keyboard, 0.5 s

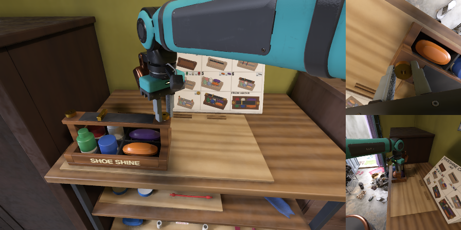R -28 281 424, 0 100 0, -80 0 -60, 27. Camera 1245, -1 55 83, 100 1 0

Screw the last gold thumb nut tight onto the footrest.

> e58 x26
